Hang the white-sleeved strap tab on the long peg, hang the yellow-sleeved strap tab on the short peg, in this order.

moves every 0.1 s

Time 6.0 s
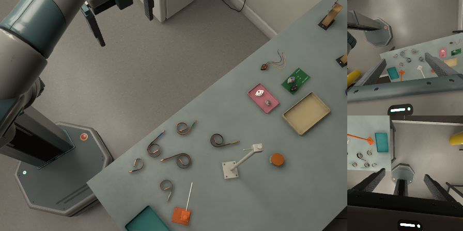C572 R404673217500600500416500445128e321623206 L468665363500600500584500555128e423608292

R498499500 L498499500500500500460
L499503496500501500460
L500508491500502500460
L502519479499505500460
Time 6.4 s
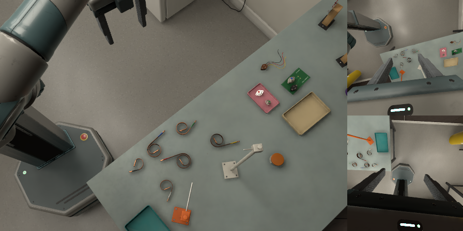C572 R404673217500600500416500445128e321623206 L469666361500600500584500554069e423609291

L504531466499507501460
L506541455498510501460e495521465
L507547448498511501500e493524462
L507549446497511501500e492525463
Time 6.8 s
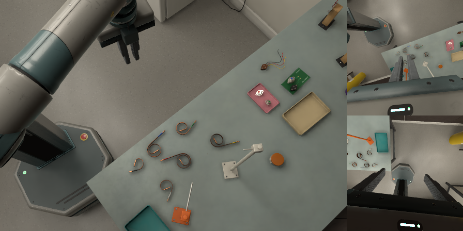C572 R404673217500600500416500445128e321623206 L471679347498600498590502544014e422615282

L507550445497511501500e493527463
L507550446497512501500e493528464
L508551446497512501500e494530464
L508551446497512500500e494531466
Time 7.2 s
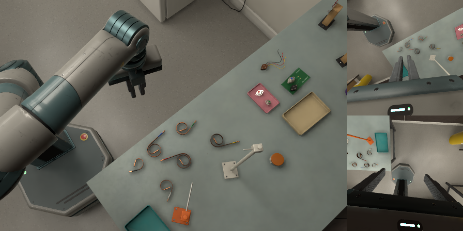C572 R404673217500600500416500445128e321623206 L473693332497600496594505534014e420623271

L508552446497512500500e494532467
L508553448497512500500e495533470
L508555449497511500500e497534472
L509556451497511500500e500534475
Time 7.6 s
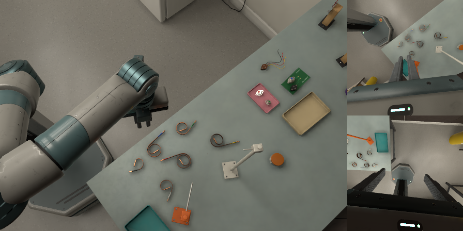C572 R404673217500600500416500445128e321623206 L477713313495600494598506520014e418633261

L509557453497511500500
L509559455496512500500
L509560457496512500500
L509561458496512500500e507537481
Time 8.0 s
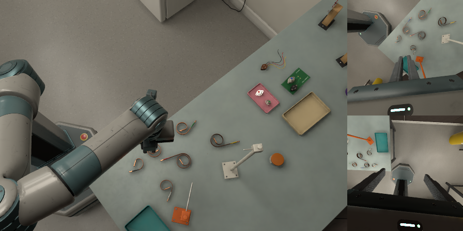C572 R404673217500600500416500445128e321623206 L480732298493599491600507507014e419645254

L510563461497512500500e508527488
L510564463497512500500e511522493
L510565465496511499500e514525494
L510565466496511499500e515533491
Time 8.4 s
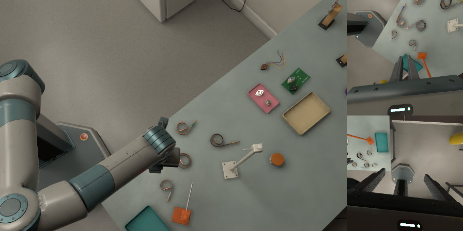C572 R404673217500600500416500445128e321623206 L483750287491599490600508495014e422653250

L511567468496511499500e517539490
L511568470496512499500
L511569473496512499500
L511570475496512499500
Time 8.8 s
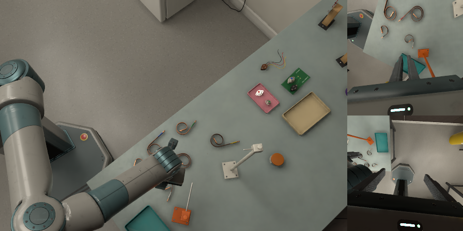C572 R404673217500600500416500445128e321622206 L487775276490599487598508480014e428666247

L511570478496511499500
L511570480496511499500e517558496
L511570482496511499500
L510565485496510499500
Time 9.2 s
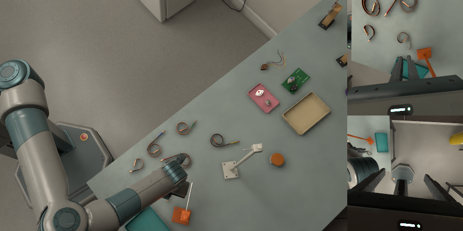C572 R404673217500600500416500445128e321622206 L490798269488598485595507468014e434683246

L509557487497509499500
L507544490497506498500
L505531494
L502518496
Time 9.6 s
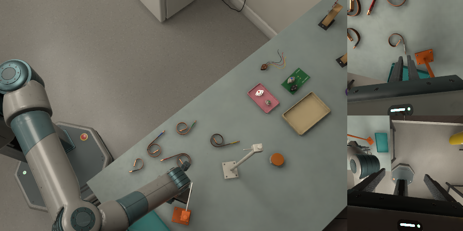C572 R404673217500600500416500445128e321622206 L492811266488598483592505462014e438696247

L500509498
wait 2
L500499500
hold
L500499501
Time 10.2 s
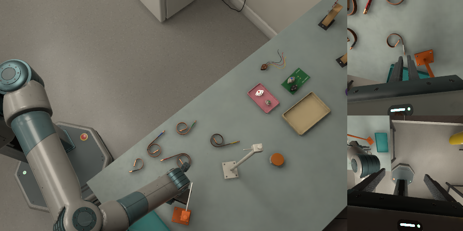C572 R404673217500600500416500445128e321622206 L493814266488598483592504462014e438698247

L500502503500501500500
L501506506
L503513510
L504519513500501500500
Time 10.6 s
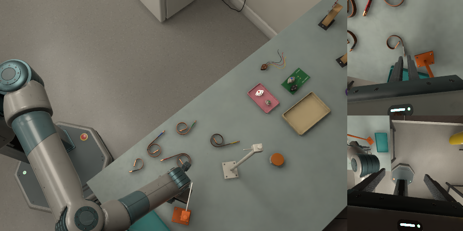C572 R404673217500600500416500445128e321622206 L493815267488598483592504461014e439700248

L503522513
L501522510
L500517505
L499512503
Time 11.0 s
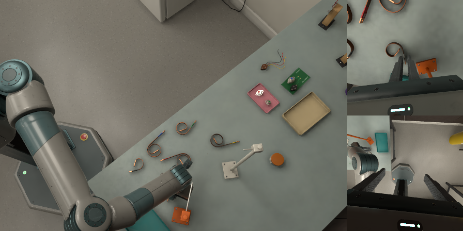C572 R404673217500600500416500445128e321622206 L494822270488598483592505460014e442705250

hold
hold
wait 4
L498498501
hold
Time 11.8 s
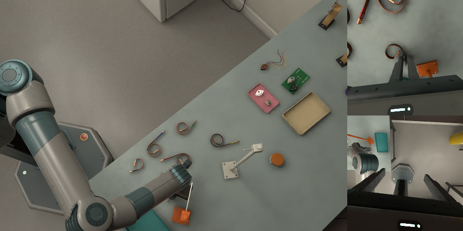C572 R404673217500600500416500445128e321622206 L494824270488598483592504460014e443707250

hold
hold
L498498500500500500486
hold
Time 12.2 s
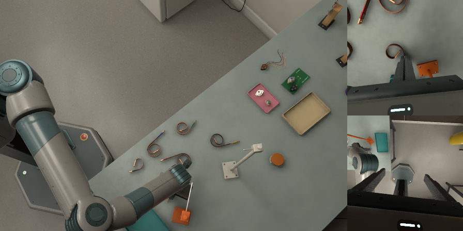C572 R404673217500600500416500445128e321622206 L494824270488598483592504460002e442707250

hold
hold
L499497501
L497490504
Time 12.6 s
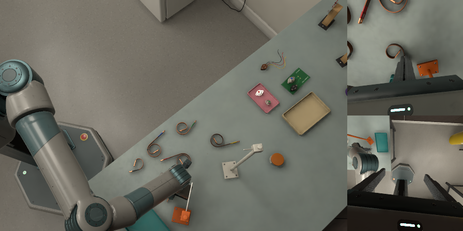C572 R404673217500600500416500445128e321622206 L494824270488598483592505460002e442707250

L494479507500501499500
L490462513499504499500
Re502502499 L486447517499509498500e492462494
L484436522500515498500e488455493
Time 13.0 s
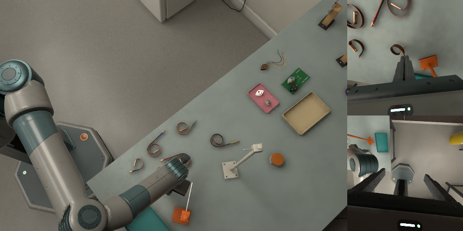C572 R404673217500600500416500445128e321622206 L491812274489598483590502455002e441700248

L482431523501519498500e483453492
L481429525503521498500e479455492
L482428525505522498500e478455494
L484427526506523498500
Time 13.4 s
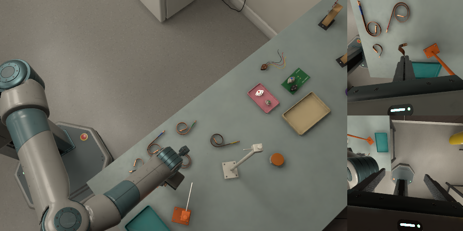C572 R404673217500600500416500445128e321623207 L487793281489599487579501439002e435684246

L486426525506524499500
L489425525506524499500
L493425523507523500500e480447506
L497424522507523500500e483438513
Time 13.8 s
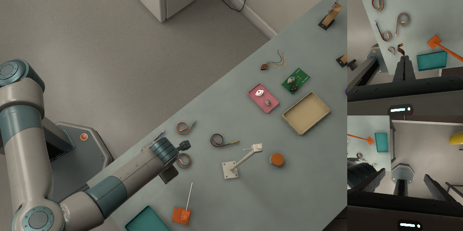C572 R404673217500600500416500445128e321622207 L483767289489599497559505419002e427669246

L503424519507523500500e486431521
L510424517506524501500e488440521
L517425514506524501500e492453520
L526428510507523502500e498467517
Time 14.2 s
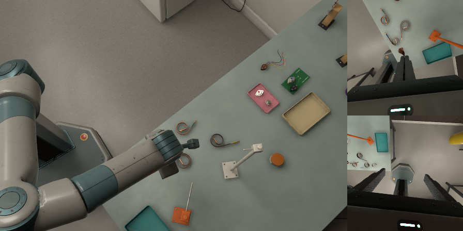C572 R404673217500600500416500445128e321622206 L486746294489599506539510408002e423649252

L534432505507523502500
L543437500507523503500
L549442496506523504500
L553446493506522504500
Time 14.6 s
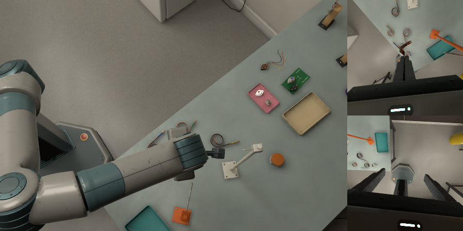C572 R404673217500600500416500445128e321622206 L500724294488598517511519402002e427642258

L553450489505522504500
L548457479505521504500
L538467469505520504500
L524480463504517504500
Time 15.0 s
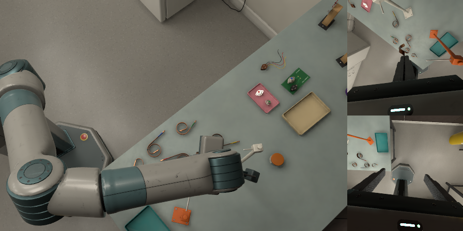C572 R404673217500600500416500445128e321622206 L515710287488596526488525404002e437642264

L510492462503513503500
L501499469
L497502478
hold
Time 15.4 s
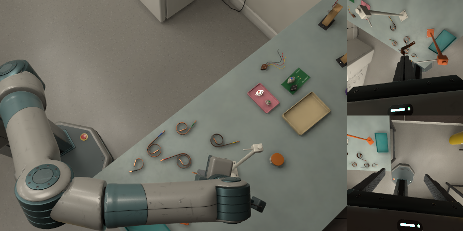C572 R404673217500600500416500445128e321622206 L517710277489595529479526406002e439646262

R498499502 L497500495
hold
hold
hold
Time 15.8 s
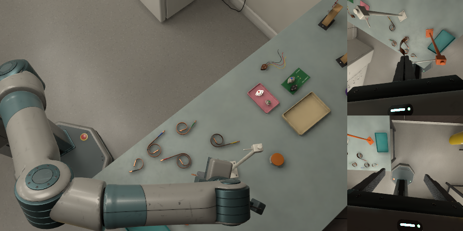C572 R404673217500600500416500445128e321622207 L517710277489595529479526406002e439646262

hold
hold
hold
hold
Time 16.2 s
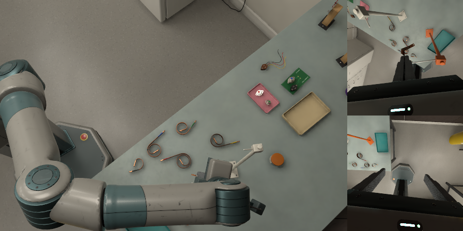C572 R404673217500600500416500445128e321622206 L517710276489595529479526406002e439646262

hold
hold
hold
L498499499
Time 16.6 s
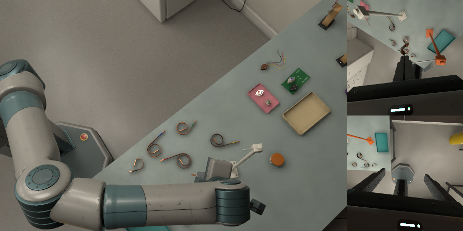C572 R404673217500600500416500445128e321622206 L517710276489595529479526406002e439646262

L498500497
L498501495
L498502494
L497502494
